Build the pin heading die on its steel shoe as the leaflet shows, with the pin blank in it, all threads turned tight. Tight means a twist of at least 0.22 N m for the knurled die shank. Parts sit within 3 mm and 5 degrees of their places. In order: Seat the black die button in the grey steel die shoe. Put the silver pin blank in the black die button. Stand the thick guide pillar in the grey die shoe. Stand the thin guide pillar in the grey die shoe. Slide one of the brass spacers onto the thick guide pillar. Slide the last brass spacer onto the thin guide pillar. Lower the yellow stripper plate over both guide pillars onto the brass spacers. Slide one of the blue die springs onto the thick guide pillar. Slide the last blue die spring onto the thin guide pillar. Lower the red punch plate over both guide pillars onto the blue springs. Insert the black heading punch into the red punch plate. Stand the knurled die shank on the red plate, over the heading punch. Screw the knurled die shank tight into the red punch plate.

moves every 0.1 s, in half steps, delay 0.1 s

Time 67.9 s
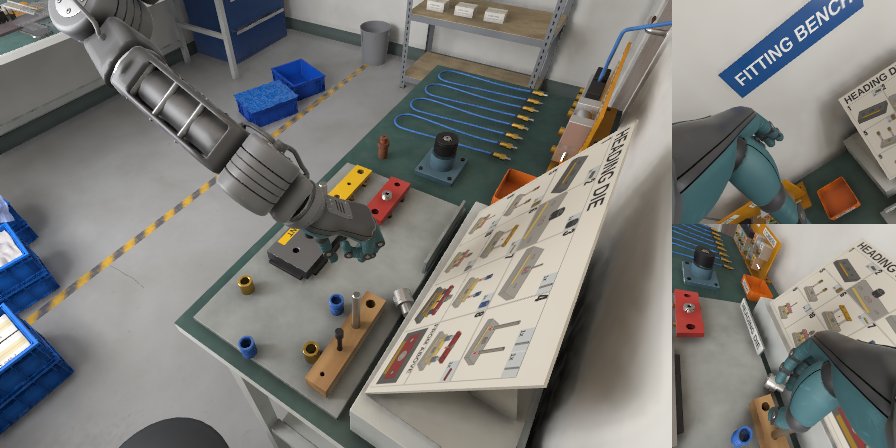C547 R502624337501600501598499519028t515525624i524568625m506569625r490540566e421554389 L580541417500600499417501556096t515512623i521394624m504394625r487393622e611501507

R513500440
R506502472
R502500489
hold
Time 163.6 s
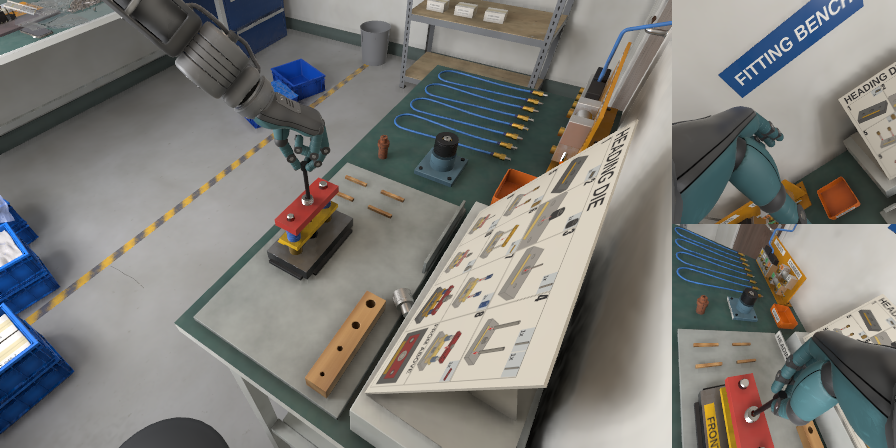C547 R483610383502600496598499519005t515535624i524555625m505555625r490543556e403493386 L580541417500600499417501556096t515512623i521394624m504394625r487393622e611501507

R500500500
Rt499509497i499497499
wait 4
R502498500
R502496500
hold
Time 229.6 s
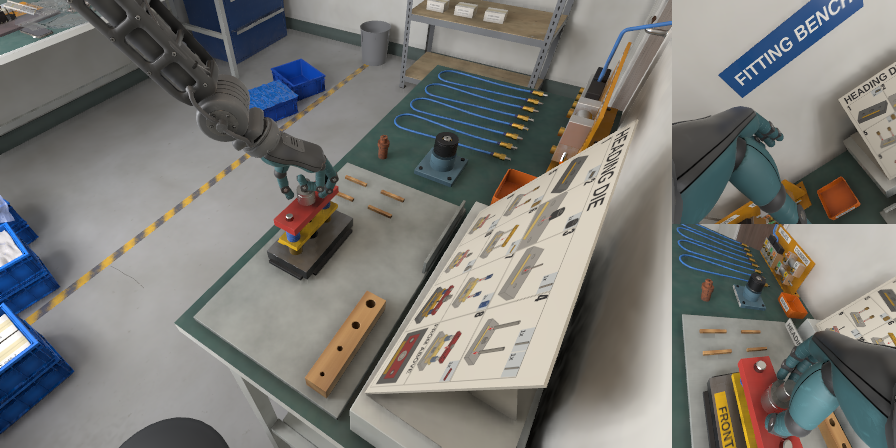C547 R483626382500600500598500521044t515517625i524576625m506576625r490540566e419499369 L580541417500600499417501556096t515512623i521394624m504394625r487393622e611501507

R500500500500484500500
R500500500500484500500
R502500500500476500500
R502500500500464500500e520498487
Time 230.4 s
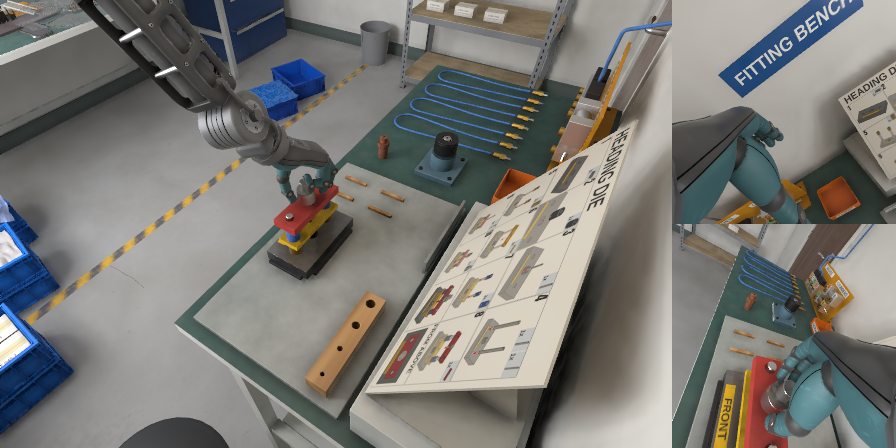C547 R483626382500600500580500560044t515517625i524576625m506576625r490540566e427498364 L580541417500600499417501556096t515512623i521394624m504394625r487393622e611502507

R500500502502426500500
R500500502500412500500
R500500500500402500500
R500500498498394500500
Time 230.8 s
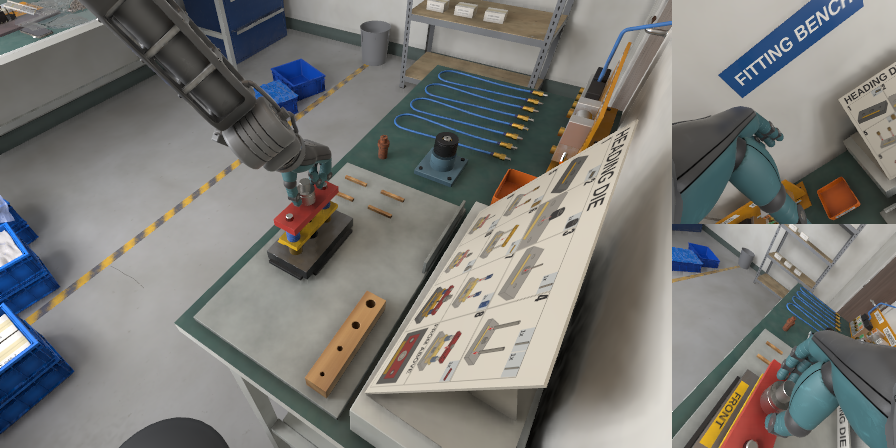C547 R483626383501600501536498593044t515517625i524576625m506576625r490540566e426508365 L580541417500600499417501556096t515512623i521394624m504394625r487393622e611502507

R500502498498390500500e489612525
R502502498498388500500
R504500499500388500500
R502498502500388500500
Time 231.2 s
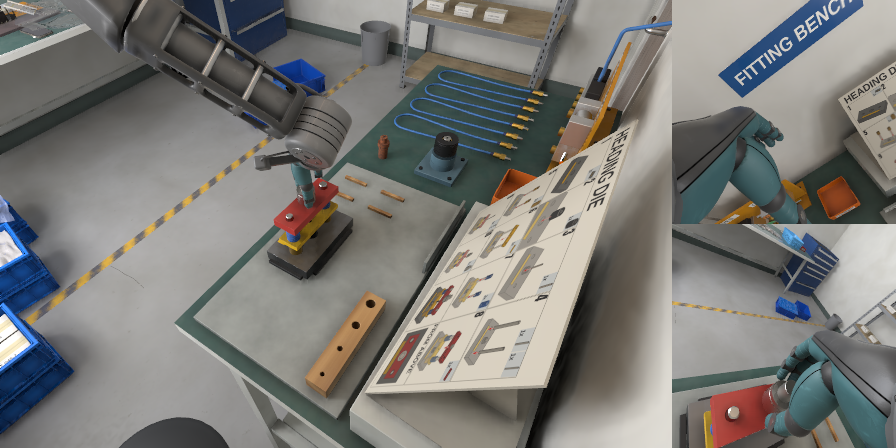C547 R482626382500600500458500591044t515517625i524576625m506576625r490540566e426529369 L580541417500600499417501556096t515512623i521394624m504394625r487393622e611502507

R503500503500388500500
R505500503500386500500
R505500503500386500500
R503500503500388502500
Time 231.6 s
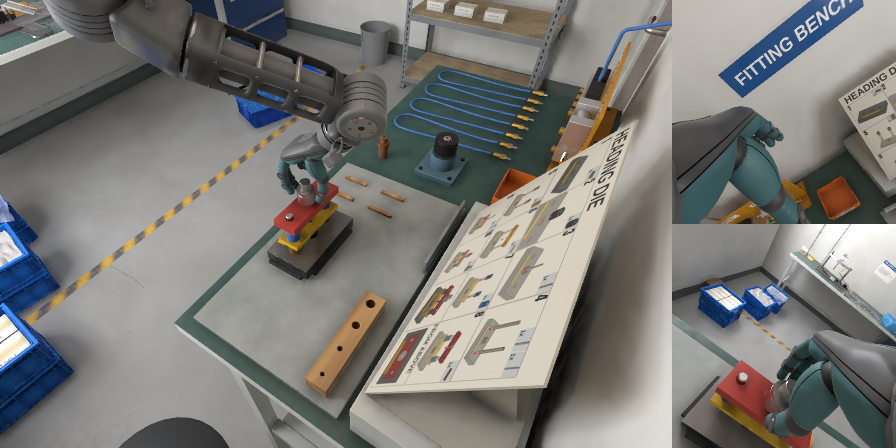C547 R483626381500600500405500531044t515517625i524576625m506576625r490540566e431538370 L580541417500600499417501556096t515512623i521394624m504394625r487393622e611502507

R500500502500388502500
R500500502500388500500
R500500500500388500500
R500498500500400500500
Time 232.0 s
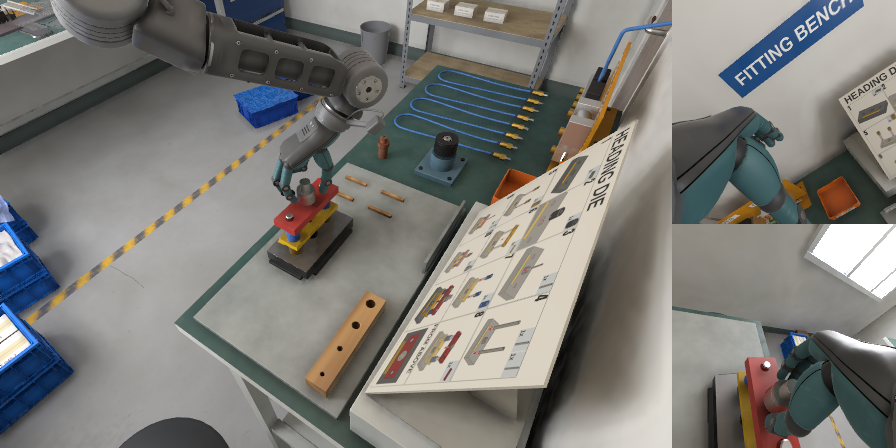C547 R483626382500600500413499451044t515517625i524576625m506576625r490540566e431536369 L580541417500600499417501556096t515512623i521394624m504394625r487393622e611502507

R500498502500440500500
hold
R502500500500498498500
hold
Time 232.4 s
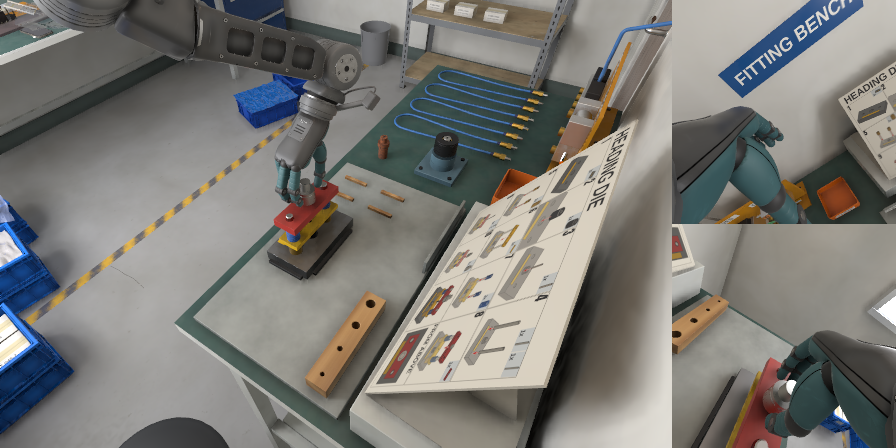C547 R483626382500600499437499423044t515517625i524576625m506576625r490540566e429533369 L580541417500600499417501556096t515512623i521394624m504394625r487393622e611502507

R500500500500500500500
hold
hold
Re507496494
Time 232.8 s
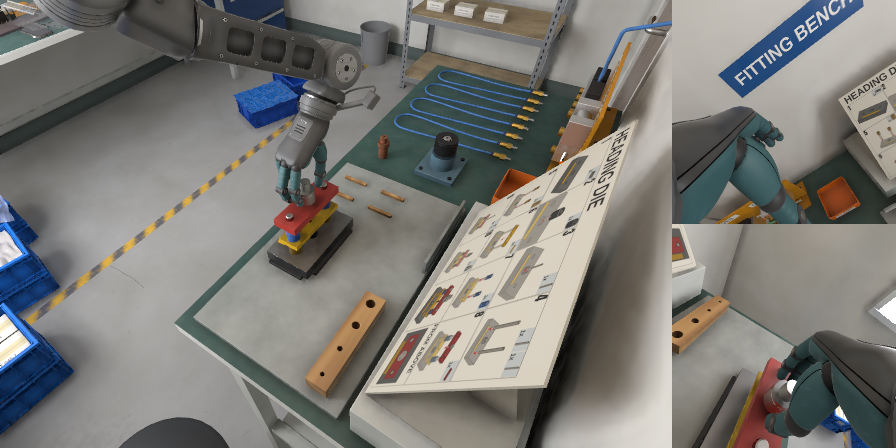C547 R483626382500600499437500423044t515517625i524576625m506576625r490540566e429533369 L580541417500600499417501556096t515512623i521394624m504394625r487393622e611502507

Re514490489
Re515486486
R500500498e515486486
Re515488486
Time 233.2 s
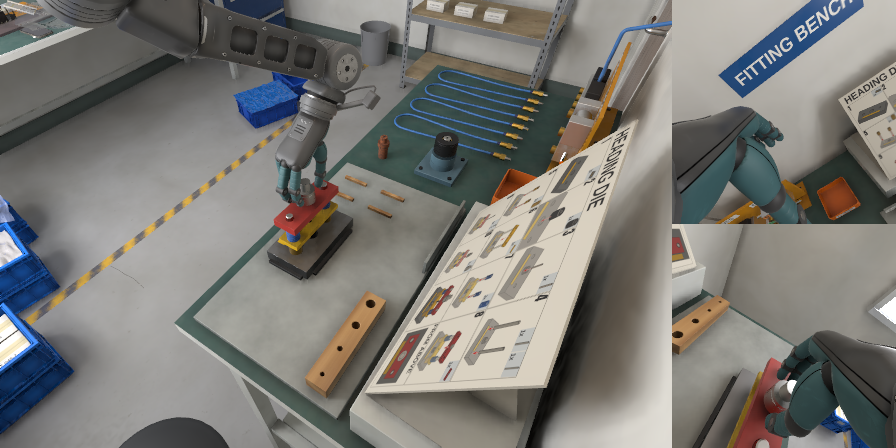C547 R483626382500600499437500423044t515517625i524576625m506576625r490540566e432531366 L580541417500600499417501556096t515512623i521394624m504394625r487393622e611502507

Re515488486
Re516488488
Re516488488
Re518490490
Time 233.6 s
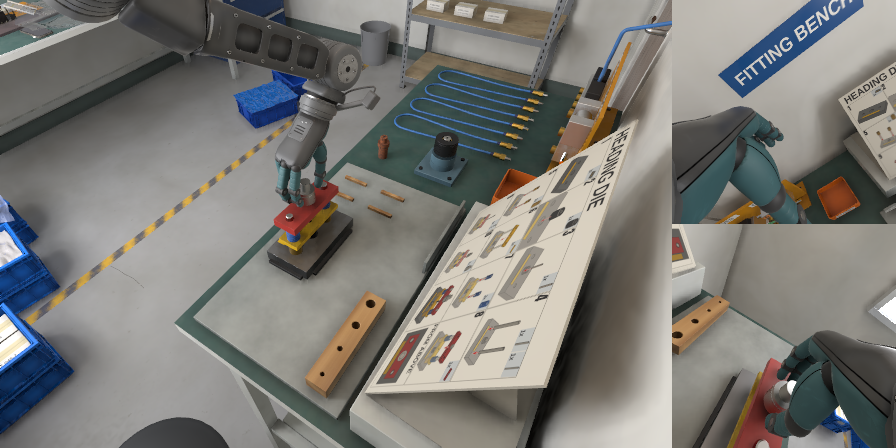C547 R483626382500600499437500423044t515517625i524576625m506576625r490540566e436528364 L580541417500600499417501556096t515512623i521394624m504394625r487393622e611502507

Re518490490
Re518488490
Re518488490
Re518488490
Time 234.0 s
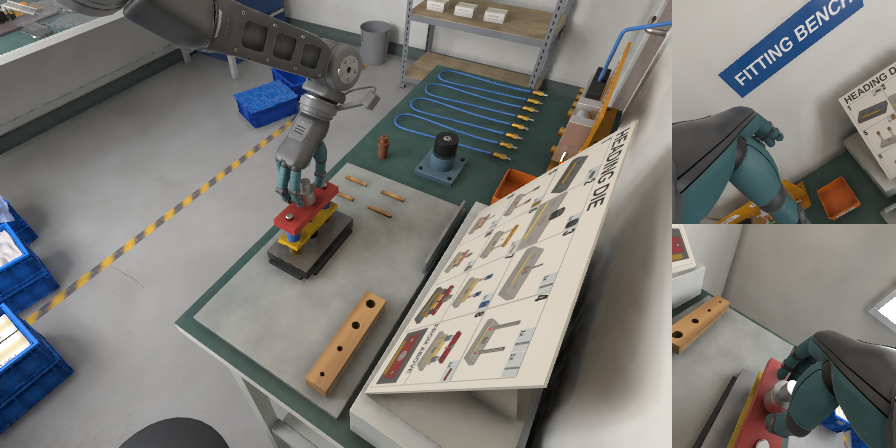C547 R483626382500600499437500423044t515517625i524576625m506576625r490540566e440526362 L580541417500600499417501556096t515512623i521394624m504394625r487393622e611502507

Re520488489
Re520488489
Re522486489
Re524486489
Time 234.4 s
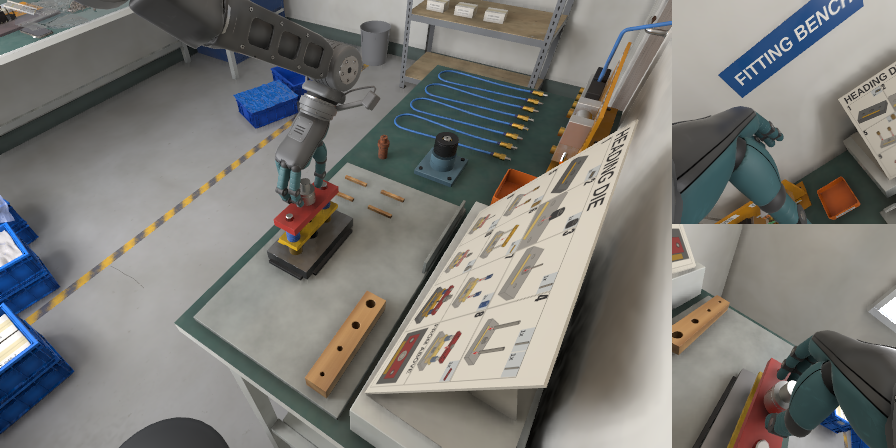C547 R483626382500600499436500423044t515517625i524576625m506576625r490540566e444523359 L580541417500600499417501556096t515512623i521394624m504394625r487393622e611502507

Rt500505500i500495500m500495500e523488491
hold
R498500500t500505500i500495500m500495500
Rt500505500i500495500m500495500
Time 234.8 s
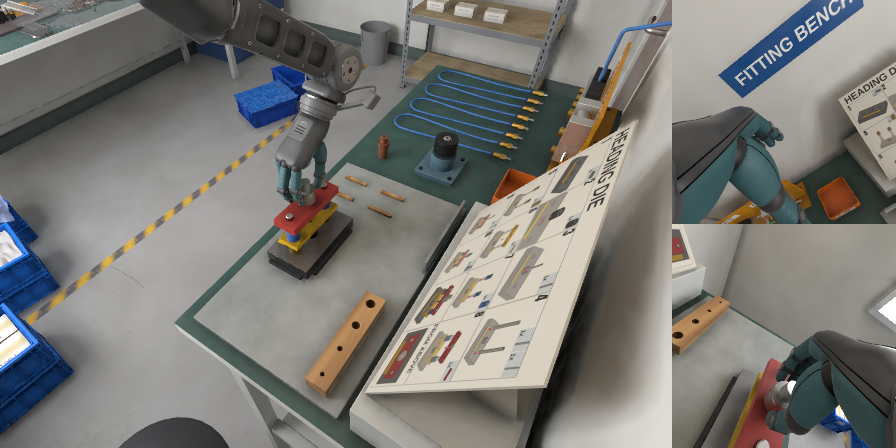C547 R483626382500600500436500423034t515522625i524571625m506571625r490540566e447522358 L580541417500600499417501556096t515512623i521394624m504394625r487393622e611502507

Rt500505500i500495500m500495500
Rt499505500i500495500m500499500
Rt499500500i500494500
Rt500510498i499495499m500494498r500500499
Rt502522493i499490497m500487496r500500497
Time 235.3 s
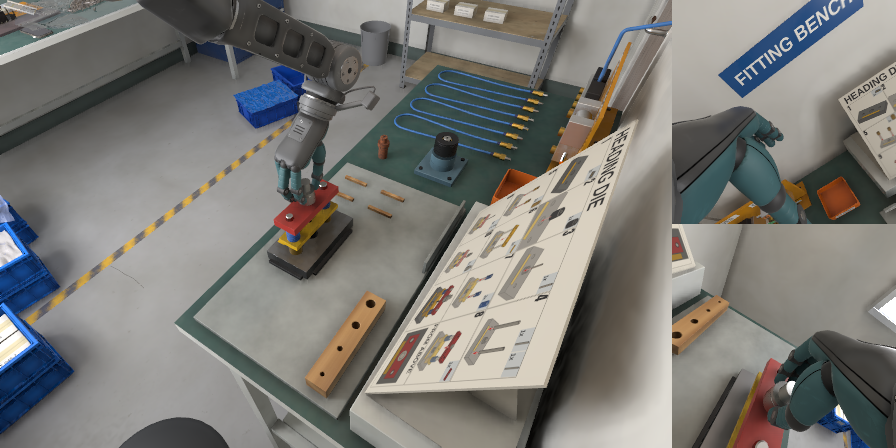C547 R483626382500600499436500423028t515525625i524567626m506569626r490540566e447522358 L580541417500600499417501556096t515512623i521394624m504394625r487393622e611502507

Rt503527491i498488496m500486495
R500500502500514500500r500500497
R500500500500554500500t502526491i498486496m499485495r500500497
R500500500500592500500
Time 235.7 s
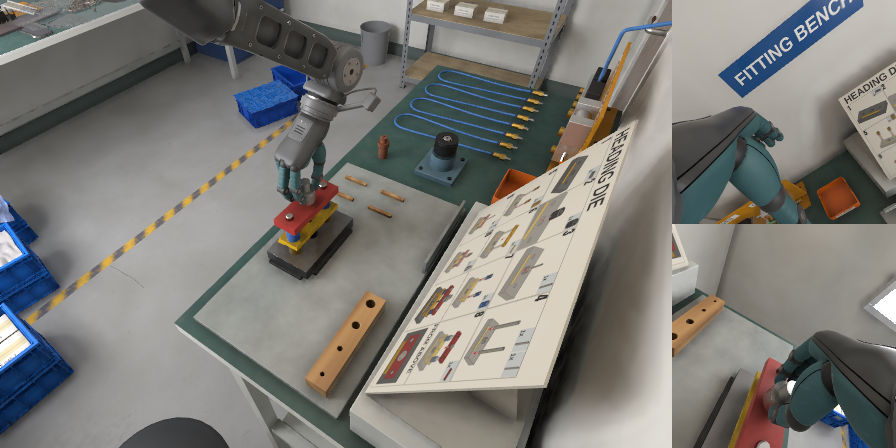C547 R482626382500600499424499435025t516527624i524566626m506568625r490540562e448522358 L580541417500600499417501556096t515512623i521394624m504394625r487393622e611502507

R502500500500610500500r500500497e509494496
R500500502500612500500t503529490i498485495m500484494
R502500502500612498500t503532487i498483494m500482492r500501497
R500500502500612500500t504535485i497482493m499481492
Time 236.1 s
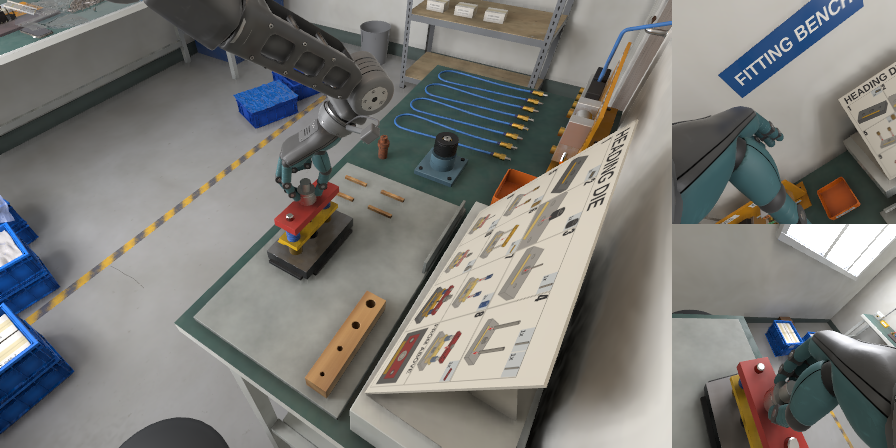C547 R482626382499600499401500510025t516527624i524566625m507568626r490541558e447521358 L580541417500600499417501556096t515512623i521394624m504394625r487393622e611502507

R500500502502610500500t504536485r500501498
R500500502502610498500r500501499
R500500502500612498500t503535485r500501499
R500500502500612500500t502527490i498486495m500485494r500501499
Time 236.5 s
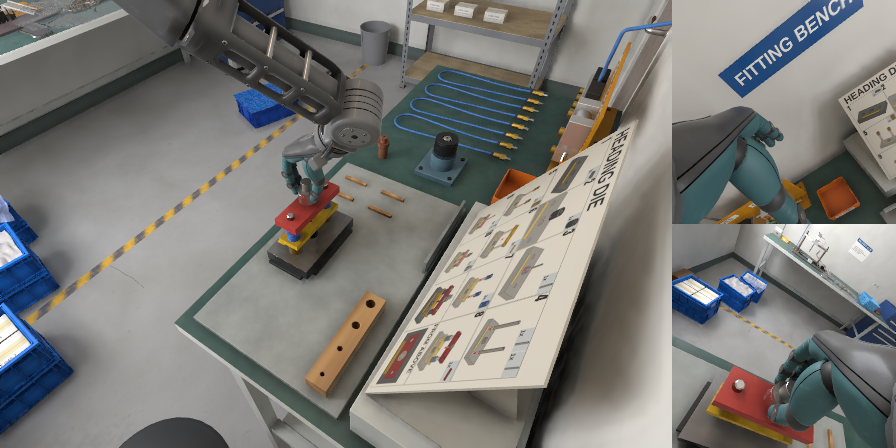C547 R482626382499600500440500580025t516527624i523566625m505568625r490542557e438517360 L580541417500600499417501556096t515512623i521394624m504394625r487393622e611502507

R500500500500610498500t502526491i499487496m500486495r500501499
R500500500500610498500
R500500500500610498500i498486496
R500500500500610498500t502530488i497485495m500484493
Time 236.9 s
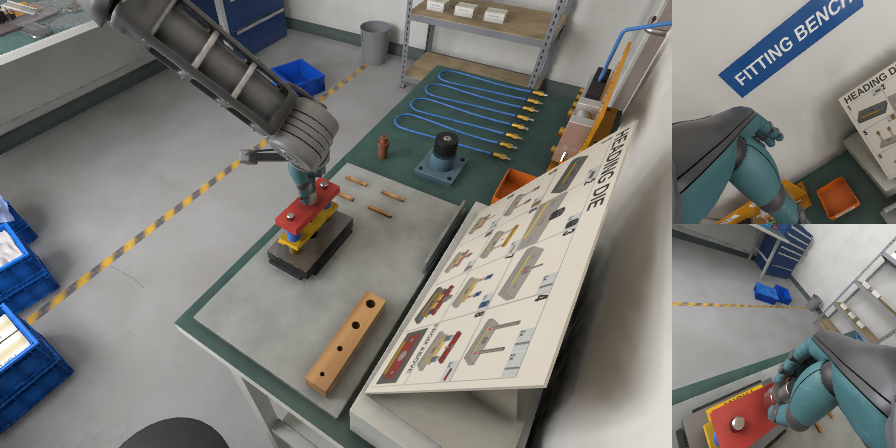C547 R483626382499600501518500598025t516527624i524566625m506568625r490543556e426511365 L580541417500600499417501556096t515512623i521394624m504394625r487393622e611502507

R500500500500610498500t503534486i497483494m500482492
R500500500500610498500t503536485i498481494m500481492e450468533 Le502500500
R500500498498610498500m499481492
R500498498498608498500
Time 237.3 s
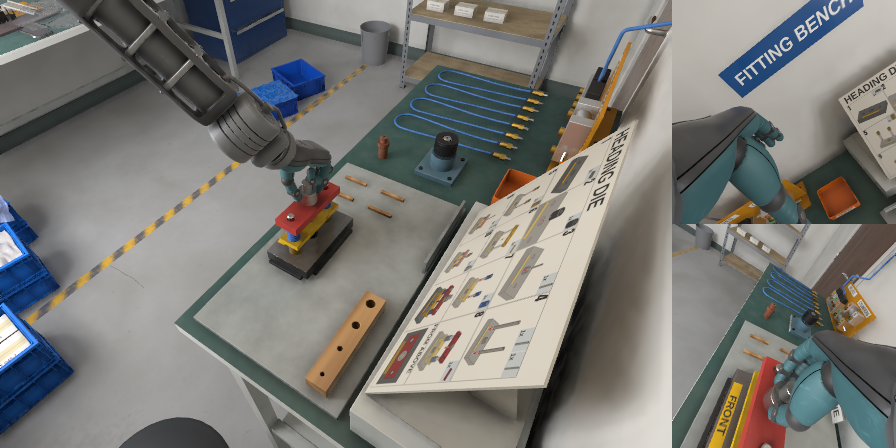C547 R483626382500600501584499554024t516527624i525565625m507568625r490543556e416504372 L580541417500600499417500556096t515512623i521394624m504394625r487393622e611502507

R498500498498598500500
R498500500500590500500
R498500502500580500500e449526556
R498500502500572500500e482512520
